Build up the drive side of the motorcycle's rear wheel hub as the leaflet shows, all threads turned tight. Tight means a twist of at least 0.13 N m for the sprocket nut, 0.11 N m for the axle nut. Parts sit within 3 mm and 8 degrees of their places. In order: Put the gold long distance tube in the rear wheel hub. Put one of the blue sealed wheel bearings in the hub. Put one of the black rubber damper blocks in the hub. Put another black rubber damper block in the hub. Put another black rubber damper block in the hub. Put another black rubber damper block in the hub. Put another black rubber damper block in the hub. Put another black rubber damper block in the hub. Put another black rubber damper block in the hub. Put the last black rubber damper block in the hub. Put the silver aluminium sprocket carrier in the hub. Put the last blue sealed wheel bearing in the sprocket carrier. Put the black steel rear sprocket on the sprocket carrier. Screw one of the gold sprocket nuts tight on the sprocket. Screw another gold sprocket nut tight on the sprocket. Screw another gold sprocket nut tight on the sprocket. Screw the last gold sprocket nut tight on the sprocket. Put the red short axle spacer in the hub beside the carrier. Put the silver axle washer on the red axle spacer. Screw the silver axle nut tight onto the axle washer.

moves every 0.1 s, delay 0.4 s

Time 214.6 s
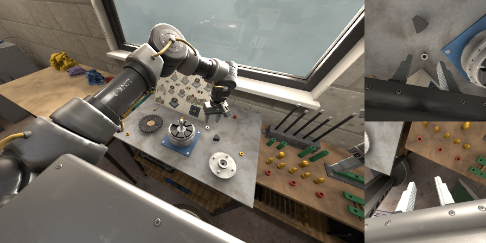C548 R619590284500600500598500518039e644508230 L544629358500600500400500504050e490530340 E522549

L502515496500512500500e503512500
Le501503500
L499501500
hold
hold
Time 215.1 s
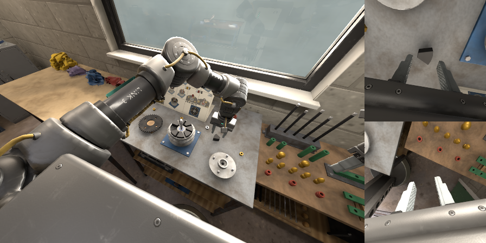C548 R619590284500600500598500518039e644508230 L550638348500600500415499552050e496538337 E522549

L500504502
L501509503500501500500
L500513502e500516502
L500514500
L499512500
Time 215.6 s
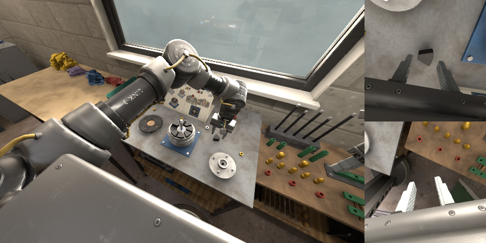C548 R619591284500600500598500518039e644508230 L550639348500600501415499553050e497538337 E522549

L500508500
L500505500
hold
L500501500
hold
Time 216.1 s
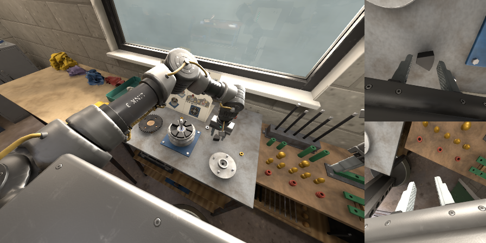C548 R619590284500600500598500518039e644508230 L550645348500600500416499554050e497544338 E522549

L500500500500500500460
L500500500500500500460
L500500500500500500460
L500500500500500500464
hold
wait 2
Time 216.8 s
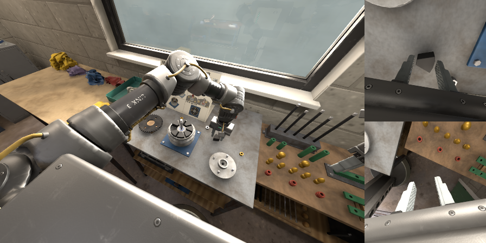C548 R619590284500600500598500518039e644508230 L550645348500600500416499554033e497544338 E522549

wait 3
L500495500
L499490500
L497481500500498500500
L493474500499497500500
L486466500499496500500
L479461501500495500500
L472459501500494500500
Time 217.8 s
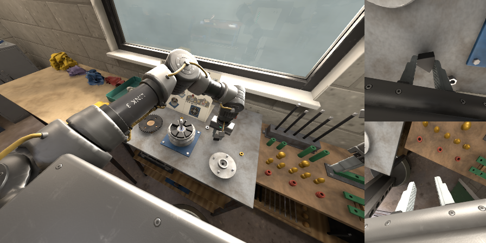C548 R619590284500600500598500518039e644508230 L550643348500600501415499553032e496542338 E522549

L466459502500493500500
L461462502499493500500
L458464502499492500500
L456465502499492501500
L455466502500492501500
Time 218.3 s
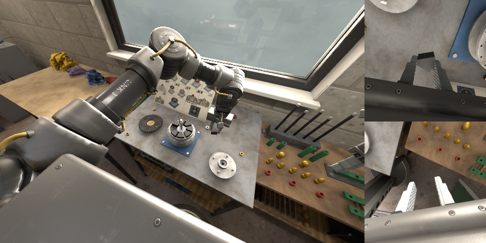C548 R619590284500600500598500518039e644508230 L541625349500600501411500546032e483528343 E522549

L455466502500491501500e454473501
L454467502500491500500e453475499
L454469502499492500500e452478497
L453474502499492500500
L455486502499492501500
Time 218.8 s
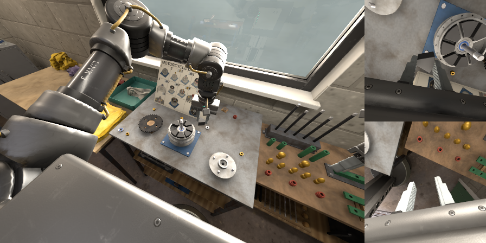C548 R619590284500600500598500518039e644508230 L520608350500600501406500534032e460515347 E522549

L458500502500492501500
L467518502500493501500
L475530501500493500500
L485538501500494500500
L492538501500495500500e498523509
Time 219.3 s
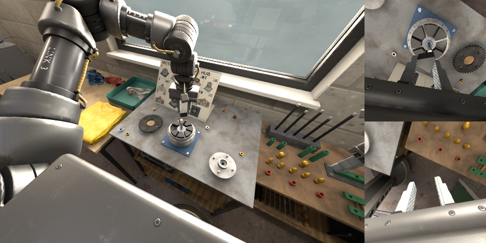C548 R619590285500600500598500518039e644508230 L498596351500600500402500520032e438509346 E522549

L497532500500496500500e503518507
L499523499500497500500
L500513499
L500507500
hold
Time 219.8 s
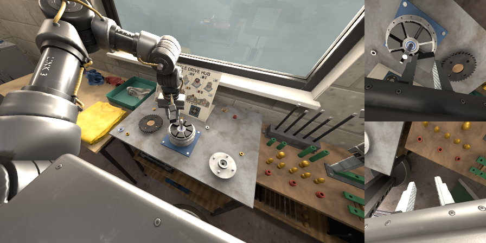C548 R619590284500600500598500518039e644508230 L489613352500600500400500509032e433519350 E522549

hold
hold
L500505499
L500510499500499500500
L499513499
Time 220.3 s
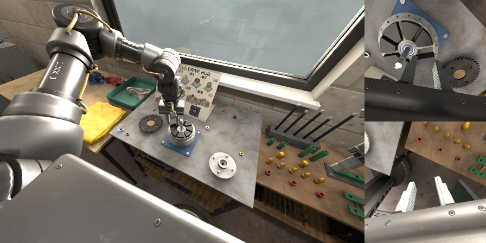C548 R619590284500600500598500518039e644508230 L489617352500600500400500508032e433522351 E522549

L500512500
L500511500
L500511500
L500509499
L500508499
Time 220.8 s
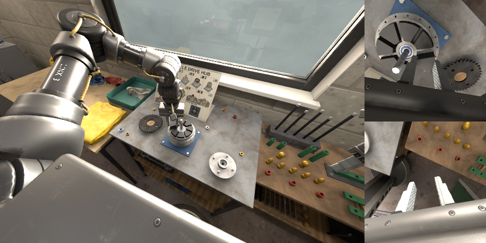C548 R619590284500600500598500518039e644508230 L488621351500600500400500507032e434525352 E522549

L500506499
L499504500
L499502500
L500501500500500500510
L500501500500500500507
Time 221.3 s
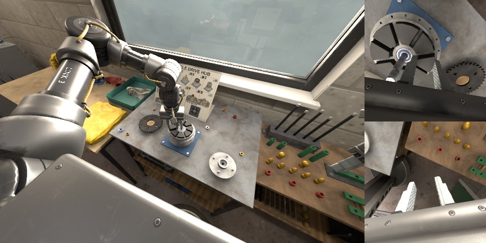C548 R619590284500600500598500518039e644508230 L489626351500600500400500507032e435528353 E522549

hold
hold
hold
hold
L498489500
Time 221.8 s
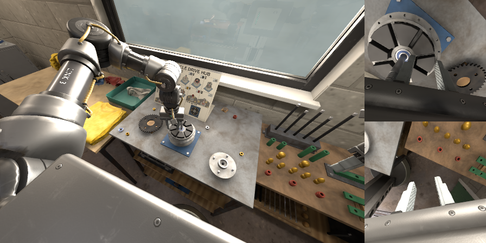C548 R619590284500600500598500518039e644508230 L488627351500600500400500507039e434529353 E522549

L497477500
L497461500
L498452499500499500521e493465488
L502445497500498500500
L508446493500497500500
L521459485500497500500
L534474477500496500500
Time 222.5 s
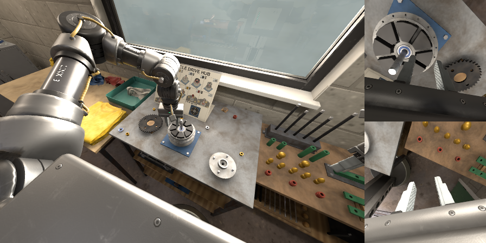C548 R619590284500600500598500518039e644508230 L487614351500600500400500507039e431520350 E522549

L541498471500496501500
L544515469499496501500
L543526470499497500500e552512503
L543529471500497499500
L542529470500497499500
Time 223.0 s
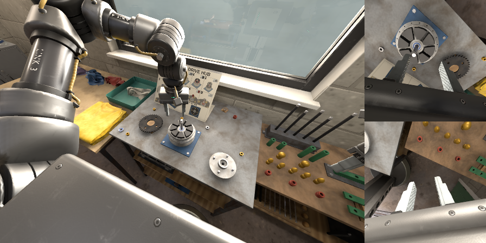C548 R620590284500600500598500518039e645508230 L497596345500600501400500502060e441509346 E522549

L542529470500496500500
L542528471500496500500
L542529470500496500500
L541529470500497499500
L540529471500497499500e547522483
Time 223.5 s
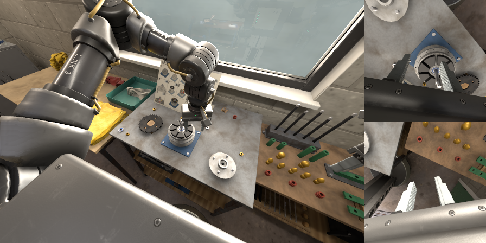C548 R619590284500600500598500518039e644508230 L517609330500600500400500496060e466517346 E522549

L539529472500497499500
L537529474500497500500
L528526480
L519522487500499499500
L509512494500499499500
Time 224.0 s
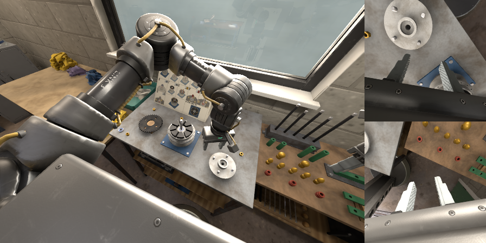C548 R619590284500600500598500518039e644508230 L538623315499600500401499490060e491528339 E522549

L502504498
L499500500
hold
hold
L500505501
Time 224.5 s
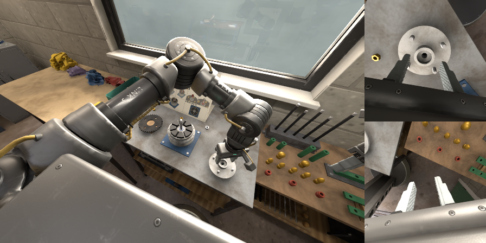C548 R619590284500600500598500518039e644508230 L548633308500600500401500487060e501536334 E522549

L500511502
L500516502
L500517501
L501514500
L500510499
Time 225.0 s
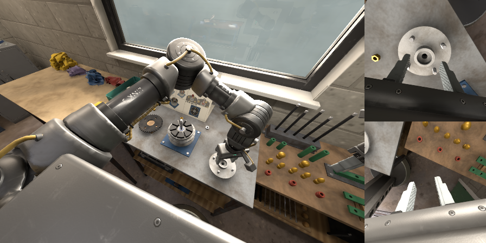C548 R619590285500600500598500518039e644508230 L548635308500600500401500487060e501538334 E522549

L500506499
hold
L500501501
hold
L500500500500500500460
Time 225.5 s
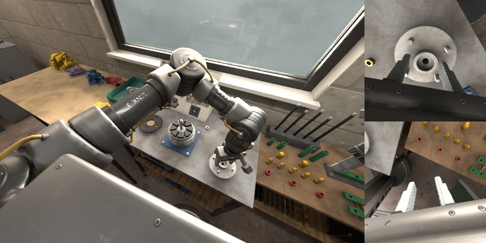C548 R619590284500600500598500518039e644508230 L549641308500600500401500487060e502542334 E522549

L500500500500500500460
L500500500500500500460
L499500500500500500460
L499500500500500500490
L499500500500500500490
